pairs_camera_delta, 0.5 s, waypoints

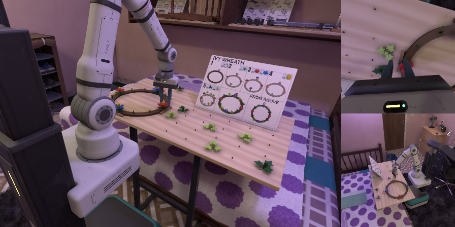R -26 -67 982, -5 88 48, -96 -18 23, 28. Base. Camera 506, 4 -88 -47

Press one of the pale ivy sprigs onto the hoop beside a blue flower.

position x=+32 y=+24 z=-16 rotation rx=-0.4 ry=-2.9 rz=-2.1 | base forward=+0 left=+0 turn_left=+0.0
